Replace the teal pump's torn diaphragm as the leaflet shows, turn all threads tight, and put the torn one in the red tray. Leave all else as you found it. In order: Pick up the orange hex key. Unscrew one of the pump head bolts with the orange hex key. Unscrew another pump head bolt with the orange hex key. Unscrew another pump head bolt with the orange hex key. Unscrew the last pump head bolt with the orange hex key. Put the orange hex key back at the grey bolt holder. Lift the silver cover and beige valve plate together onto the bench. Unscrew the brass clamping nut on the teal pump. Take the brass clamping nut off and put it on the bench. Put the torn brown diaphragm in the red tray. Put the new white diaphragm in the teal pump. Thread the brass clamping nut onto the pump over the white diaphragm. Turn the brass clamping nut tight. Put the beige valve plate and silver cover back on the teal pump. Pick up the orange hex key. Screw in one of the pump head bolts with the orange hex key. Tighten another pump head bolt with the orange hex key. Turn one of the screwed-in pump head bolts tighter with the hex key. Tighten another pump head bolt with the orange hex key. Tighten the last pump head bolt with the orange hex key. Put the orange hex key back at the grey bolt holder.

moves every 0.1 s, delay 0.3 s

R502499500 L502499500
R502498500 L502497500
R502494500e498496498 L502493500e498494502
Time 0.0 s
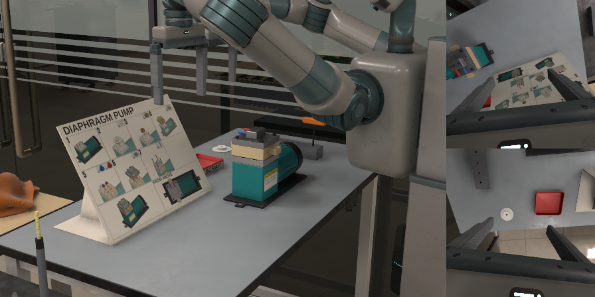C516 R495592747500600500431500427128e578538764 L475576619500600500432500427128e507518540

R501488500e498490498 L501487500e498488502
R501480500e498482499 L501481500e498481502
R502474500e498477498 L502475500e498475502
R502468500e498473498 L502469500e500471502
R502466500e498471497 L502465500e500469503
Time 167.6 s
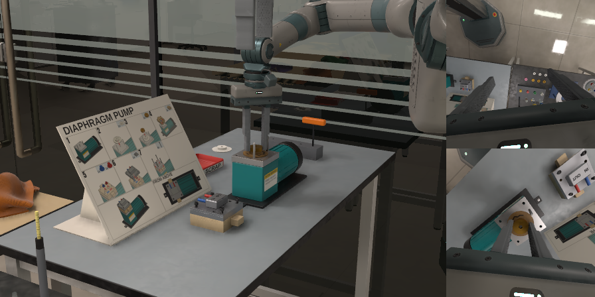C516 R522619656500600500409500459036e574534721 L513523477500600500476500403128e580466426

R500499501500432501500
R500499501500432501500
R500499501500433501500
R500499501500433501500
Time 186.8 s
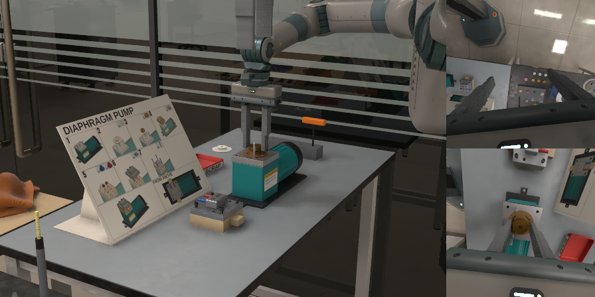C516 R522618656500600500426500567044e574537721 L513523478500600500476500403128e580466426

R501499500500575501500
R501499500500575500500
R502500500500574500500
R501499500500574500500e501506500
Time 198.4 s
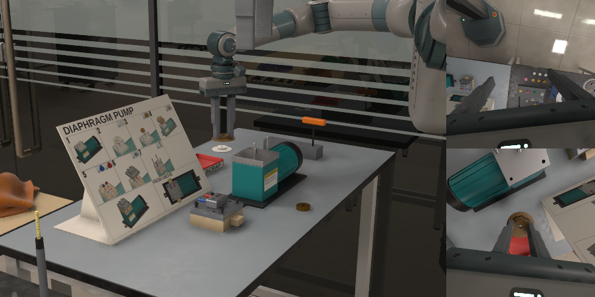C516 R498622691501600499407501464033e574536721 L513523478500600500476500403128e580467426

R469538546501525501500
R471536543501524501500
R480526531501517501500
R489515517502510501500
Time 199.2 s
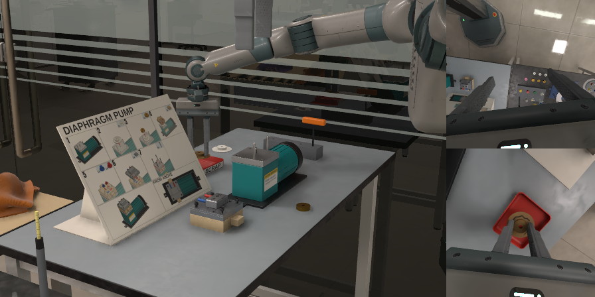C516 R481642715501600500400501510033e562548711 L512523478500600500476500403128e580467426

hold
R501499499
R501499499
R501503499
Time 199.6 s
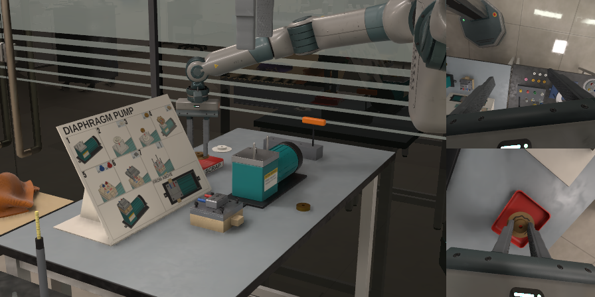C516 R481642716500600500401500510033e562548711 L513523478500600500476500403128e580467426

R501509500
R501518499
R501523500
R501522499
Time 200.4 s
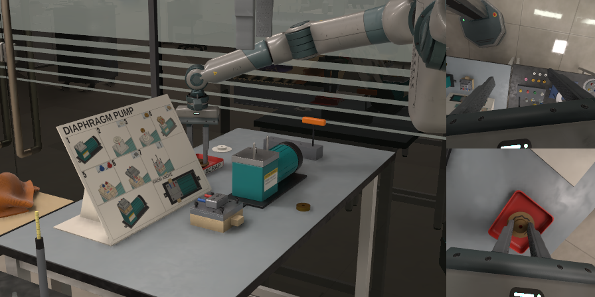C516 R481650715500600500401500510033e560553708 L513523478500600500476500403128e580467426

hold
hold
R501500500500500500517
R501497500
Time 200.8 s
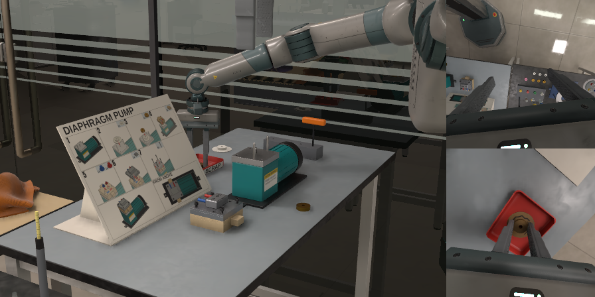C516 R481651715500600500401500510033e560553707 L513523477500600500476500403128e580467426

R501486500
R502473503
R508467517500503501500e509480514
R514468533500506500500
R520478550500508500500
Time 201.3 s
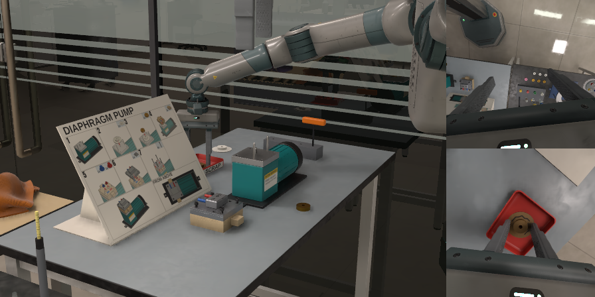C516 R481649715500600500401500510050e561552709 L512523478500600500476500403128e580467426

R522487556500509500500
R517494544
R511497525
hold
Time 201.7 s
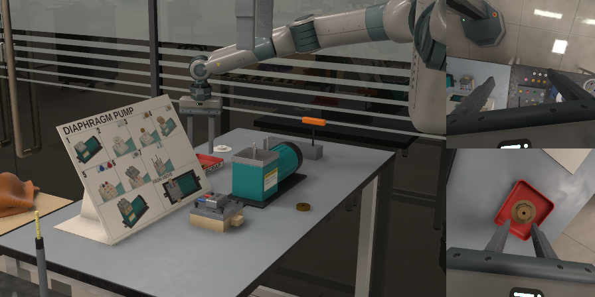C516 R484640726500600500401500516050e565547714 L513523477500600500476500403128e580467426

hold
hold
R501499500
R502499501 B500500501
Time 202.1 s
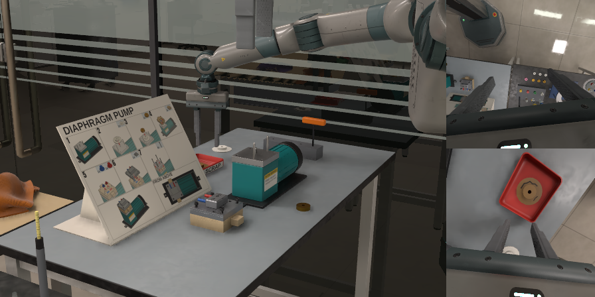C516 R488640735500600500402500520050e567547715 L513523478500600500476500403128e580467426

R504499502500501500500 B500499503
R508499504 B500498506
R513499507500502500500 B501498508
R517499509500503500500 B501497511
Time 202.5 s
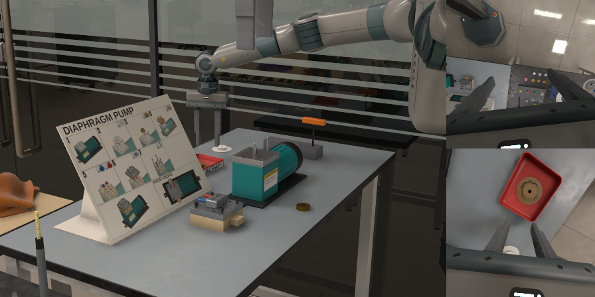C516 R487640735500600500402500520050e567546715 L513523477500600500477500403128e580467426

R521499511500504500500 B501496514
R524499513500504500500 B501495517
R529499515500505500500 B501495518
R531499517500505500500 B501494520
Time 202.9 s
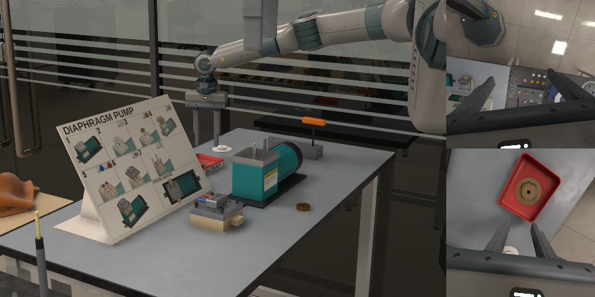C516 R486640734500600500402500520050e566546717 L516523475500600500480500402128e585467426

R534499519500506500500 B501493522
R535499520499506500500 B502493523
R537499521499506500500 B502493524
R537499521499506500500 B502493524
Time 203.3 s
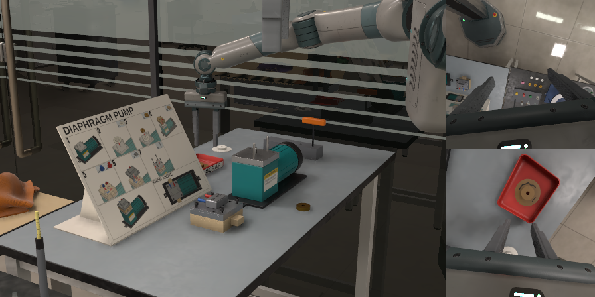C516 R486639734500600501402500520050e566545722 L521523471500600500485500401128e593467426

R538499520500506500500 B501493524
R538498521500506500500 B501493523
R537498520500506500500 B501493523
R535499519500506500500 B502493522
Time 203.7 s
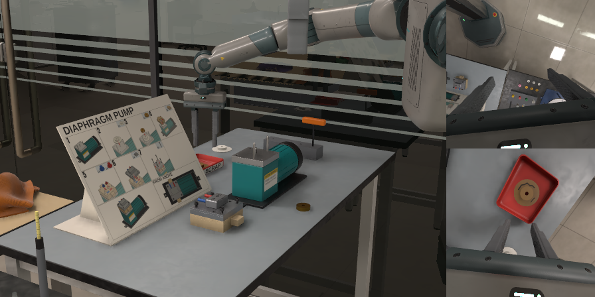C516 R486640734500600500402500520050e566543727 L528523467500600500492500400128e603467426

R533500518500506500500 B502494521
R530500516500505500500 B501495519
R527499514500504500500 B501495517
R524497513500504500500 B501496514
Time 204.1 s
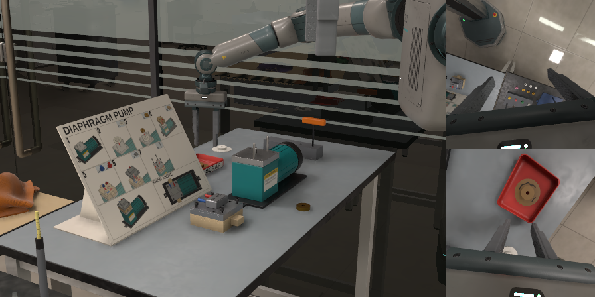C516 R486640734500600500402499520050e566542732 L535523463500600500499500400128e612467428

R521498511 B501496511
R516499509500503500500 B500497509
R511499506 B500498506
R507499503
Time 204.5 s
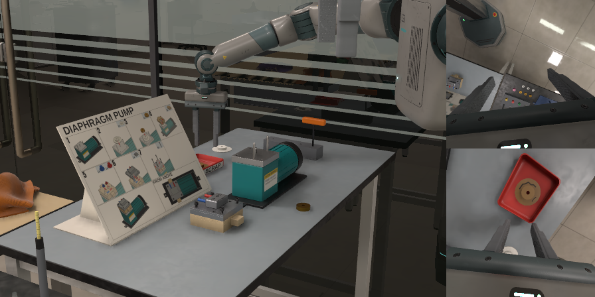C516 R487640734499600500402499520050e566540734 L539523461500600500503500400128e618467429

hold
hold
hold
R501499500
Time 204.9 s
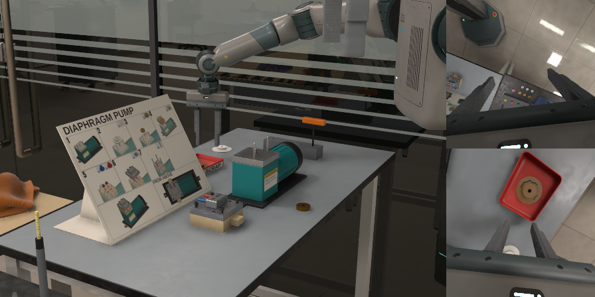C516 R488640735499600500402499521050e567540735 L541523461500600500504500400128e619467429

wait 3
R506500511500502500500
R511501522500504500500
R516501532500505500500
R517502537500505500500
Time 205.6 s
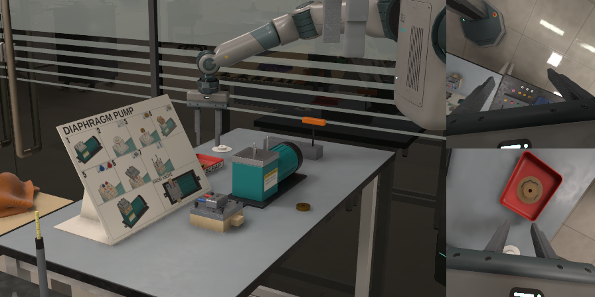C516 R488640735500600500402499521050e567540736 L541523461500600500504500400128e619467429

R520505545500506500500
R522509554500508500500
R524513560500509500500
R523515560500509500500
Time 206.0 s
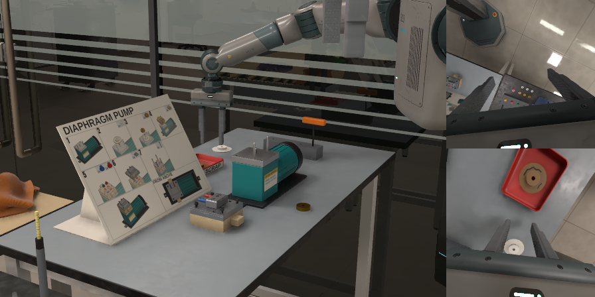C516 R492640745500600500403500526050e571540737 L541523461500600500504500400128e619467429

R518511544
R510506525
hold
R502499502
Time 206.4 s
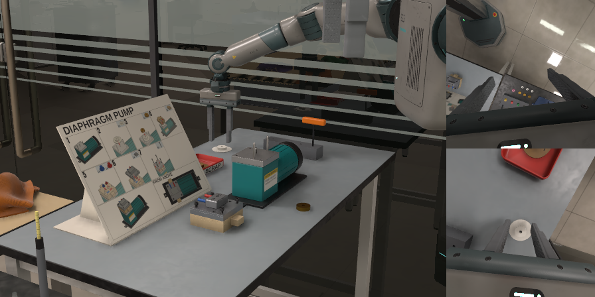C516 R499645763500600499406500535050e572542737 L541523461500600500504500400128e619467429

hold
hold
hold
hold
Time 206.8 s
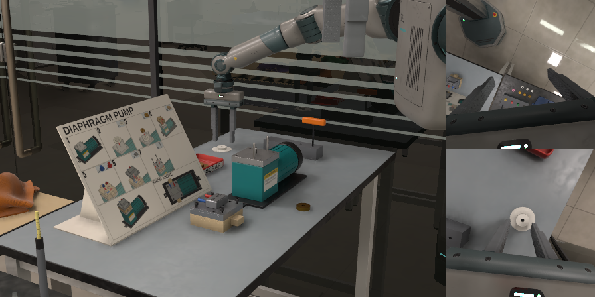C516 R500646767500600500407500536050e572543737 L541523461500600500504500400128e619467429

hold
R501498498
hold
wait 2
R497504497500501501510
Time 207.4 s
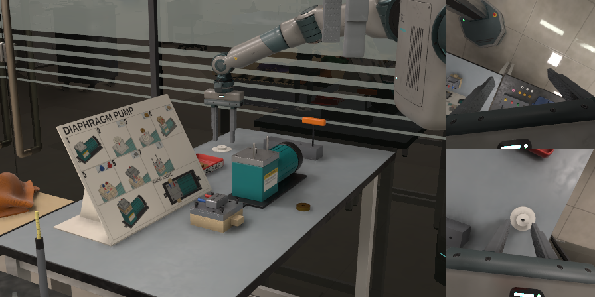C516 R501646767500600500407500536050e572543737 L541523461500600500504500400128e619467429

R494509495
R494515494
R497517496
R499513499
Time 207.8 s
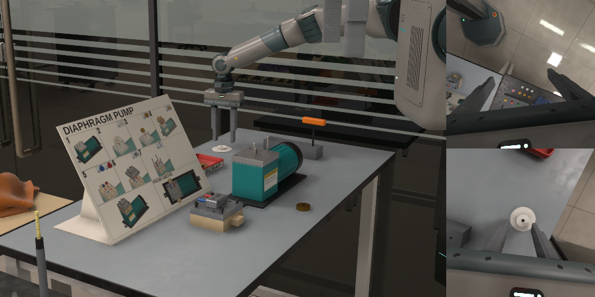C516 R500646767500600500407500536060e571543737 L541523461500600500504500400128e619467429

hold
R501502500
hold
hold
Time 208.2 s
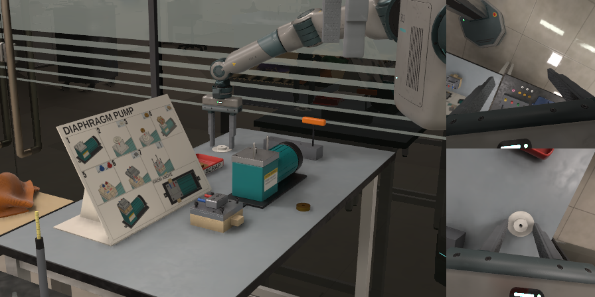C516 R499652766499600500407500537060e569546735 L540523461500600500504500400128e619467429

R501499499500500500460
R501499499500500500460
R501499499500500500460
R501499499500500500490
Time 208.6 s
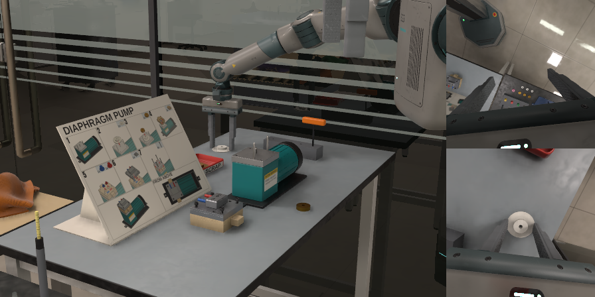C516 R499652766499600500407499537055e569546735 L541523461500600500504500400128e619467429

R501498500500500500490
R501494500500500500490
R501487497500499500500
R504476486500493500500
R507467472500485500500
R511464457500479500500
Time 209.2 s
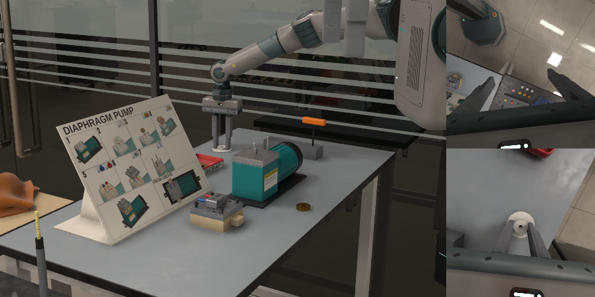C516 R499652766500600500407500537033e569546735 L541523461500600500504500400128e619467429

R513466448500476500500
R514469442500475500500
R513473443499476499500
R510480458499483499500
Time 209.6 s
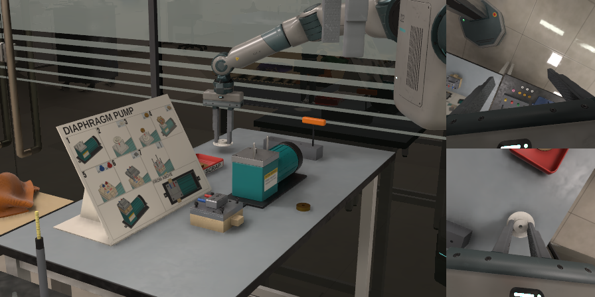C516 R501642757499600501402499522033e578539740 L541523461500600500504500400128e619467429

R506489476499490499500
hold
hold
R501499499
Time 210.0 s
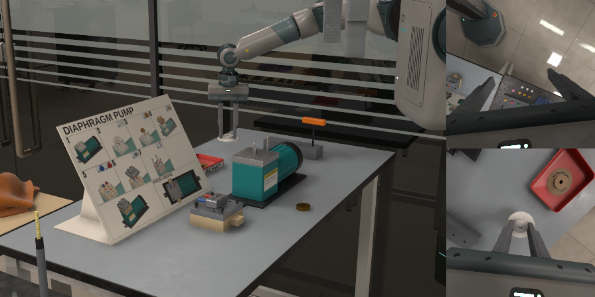C516 R504635741499600501400499499033e584535742 L541523461500600500504500400128e619466429

hold
R500498499
R497498497 B500501498
R493499496500499500500 B500502494
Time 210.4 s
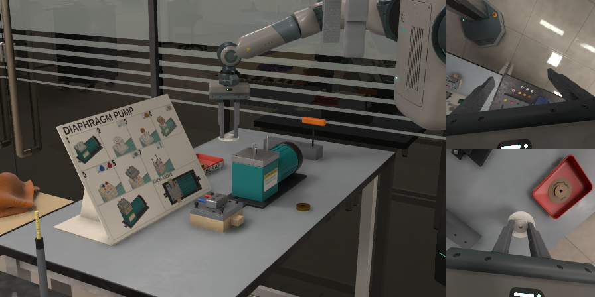C516 R505634740500600500400500496033e584535742 L541523461500600500504500400128e619466429

R489499494500498500500 B499503491
R484499491500497500500e482502495 B499503489
R481498489500496501500e481501495 B499504487
R477498487501496501500 B499505484
R473499486501495501500 B499506481
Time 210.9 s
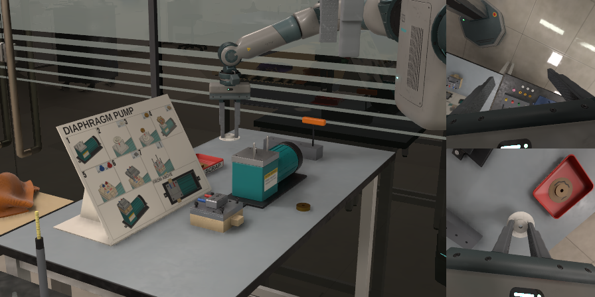C516 R505634740500600500400500497033e585536741 L539523462500600500502500400128e616467429

R470498484501495500500 B499506480
R467499483500494500500 B499506479
R465499482500494500500 B498507477
R464499481500494500500 B498507476
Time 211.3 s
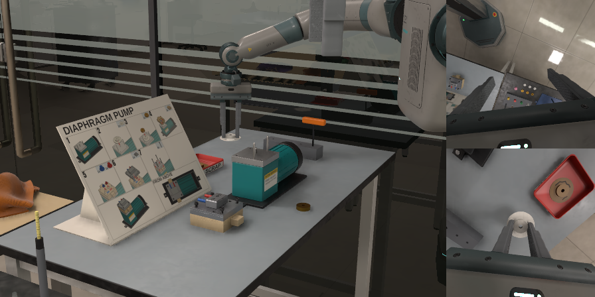C516 R506634741500600500400500497033e586537739 L534523464500600500497500400128e609467427

R463498480500494501500 B498507476
R463498480500494501500 B499507476
R463499481500494501500 B499508476
R463499481500494500500 B499507476
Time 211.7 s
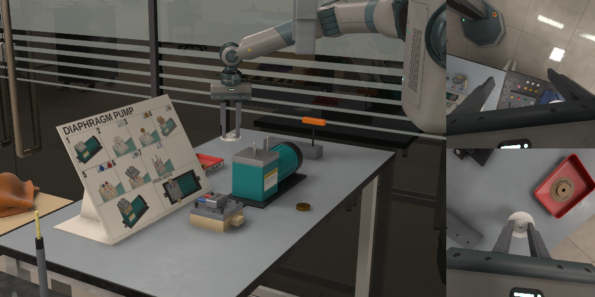C516 R506634741500600500400500497033e587539735 L527523468500600500491500400128e600467427

R464499481501494500500 B498507478
R467498482501494500500 B498506479
R470498484501495500500 B499506481
R473498486500495501500 B499505482
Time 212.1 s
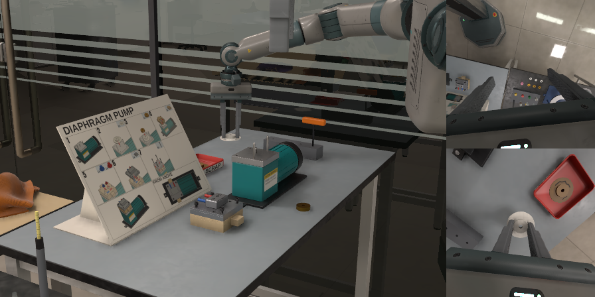C516 R506634740500600500400500497033e587541731 L520523472500600500484500401128e590467426

R476499487500496500500 B499505485
R480500489500496500500 B499504487
R484499491 B499503490
R488499493 B499502493
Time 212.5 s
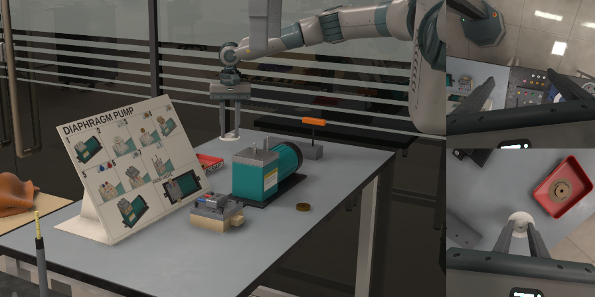C516 R505634740500600500400500497033e587543727 L515523476500600500478500402128e583467426

R493499496500499501500 B500501496
hold
R499499499
hold
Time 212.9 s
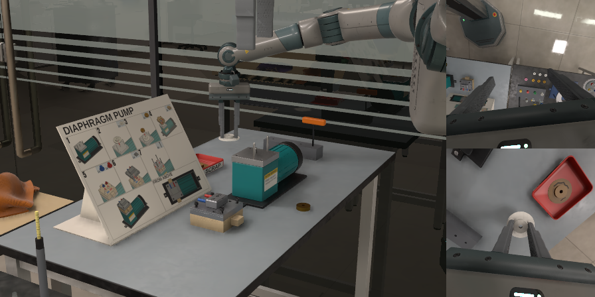C516 R504634739500600500400500497033e585543725 L513523478500600500476500403128e580467426

hold
hold
R503490480500492500500
R505482461500484500500
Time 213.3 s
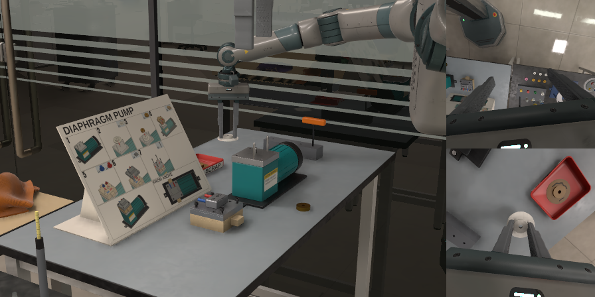C516 R504634739499600500400499496033e585543725 L513523478500600500476500403128e579467426

R509475445500478500500
R512473440500476499500
R514472439500475499500
R514472440499475499500
R514472440499475499500
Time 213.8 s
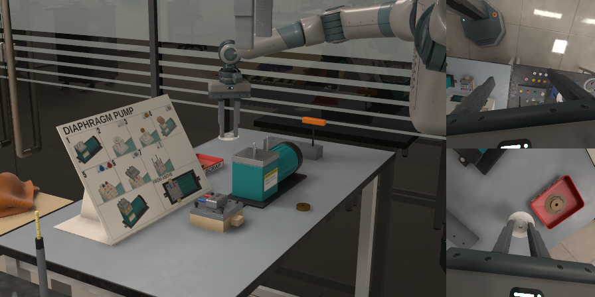C516 R505629728499600501402499480033e589540728 L513523478500600500476500403128e579467426

R515473441499475499500
R515473440499475499500
R515473440500475500500e492488498
R515474439500475500500
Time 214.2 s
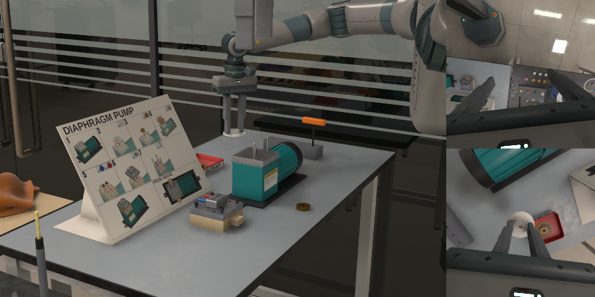C516 R509621709499600501411500455033e591537729 L513523478500600500476500403128e579467426

R515474439500475500500
R515476439499475499500
R515477439499475499500
R515481438499475499500
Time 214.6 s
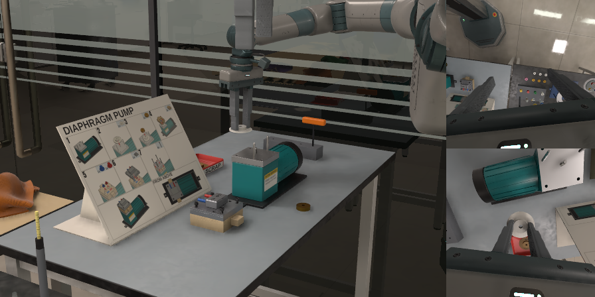C516 R514613690499600501427500432033e589534728 L513523478500600500476500403128e579467426

R515485438500475499500
R514497443500475499500
R512509452500476500500e473505486
R509520468499483500500e482509489 Le498499501
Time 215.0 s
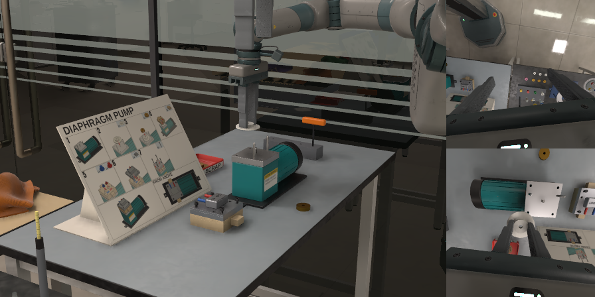C516 R519606671499600500448500415033e582532725 L513523478500600500476500403128e579467426

R505524483499490500500
R503521494
R502518499
hold
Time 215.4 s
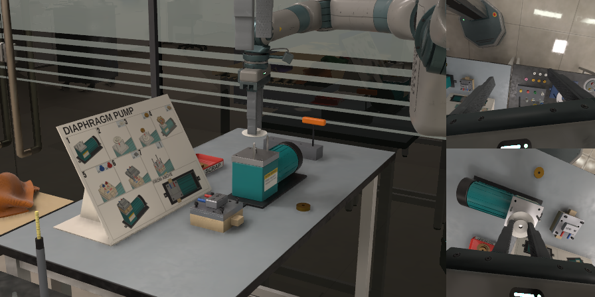C516 R522609656500600501470501405033e575534721 L512523478500600500476500403128e579467426

R501504501
hold
hold
hold
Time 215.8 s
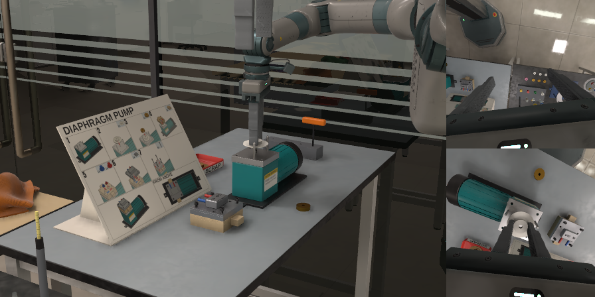C516 R522614655500600500472500404033e575536721 L513523478500600500476500403128e579467426

hold
hold
R501500501
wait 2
R502501502
R502503502
R502508502
R502512501
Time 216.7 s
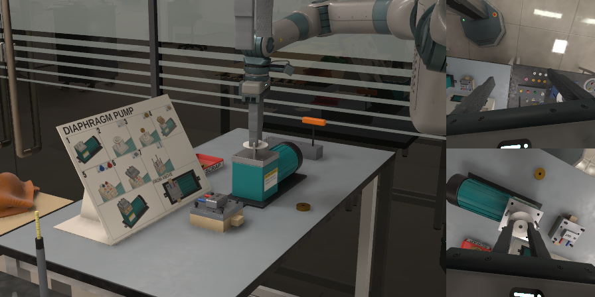C516 R522615656500600500472500404033e575537721 L513523478500600500476500403128e579467426

R501515501
R501515501
R501511501
hold
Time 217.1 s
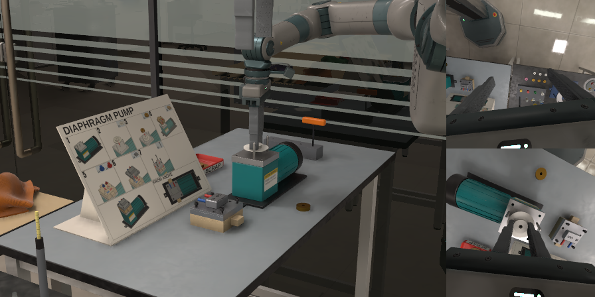C516 R522618656500600500472500404033e576538721 L513523478500600500476500403128e579467426

hold
hold
R501500500500500500510
hold
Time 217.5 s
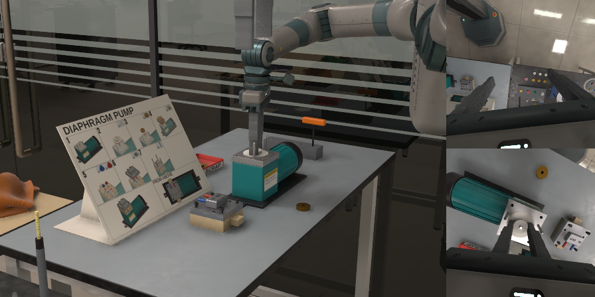C516 R522621656500600500472500404033e576540721 L513523478500600500476500403128e579467426

hold
R501499500
R501497500
R501488500
R501477501
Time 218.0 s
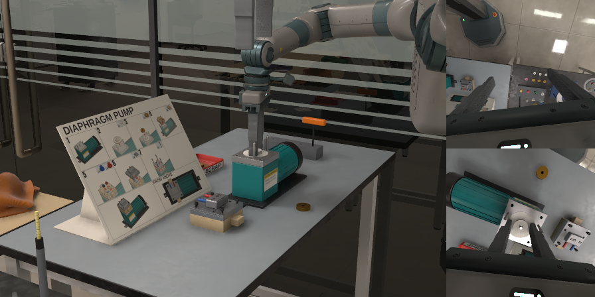C516 R522621656500600500472500404043e576540721 L513523478500600500476500403128e579467426

R501468501
R504465499500499500500
R515465490500494500500
R529470480500488500500
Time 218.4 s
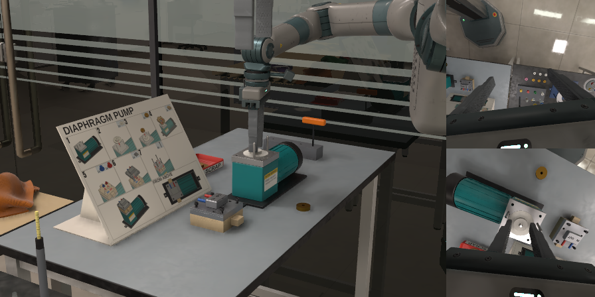C516 R522616656500600500472500404043e576537721 L512523478500600500476500403128e579467426

R541483471500484500500e498491500
R547501468500482500500
R545522469500481499500
R540539472500481499500
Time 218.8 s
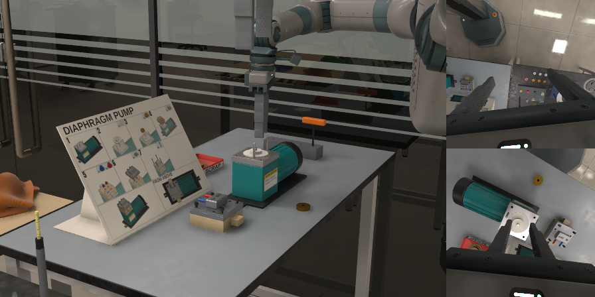C516 R529606651499600500481500402043e576533722 L513523478500600500476500403128e579467426

R534552477500481499500
R530558480500481500500
R527561482500480500500e495538490
R524562484500480500500
